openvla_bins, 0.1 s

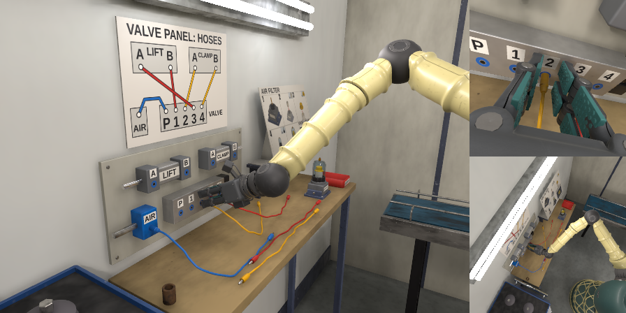R -75 118 965, -73 26 63, 61 -19 77, 24. Camera 485, 0 -97 -24

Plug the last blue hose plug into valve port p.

130 126 126 127 130 127 54
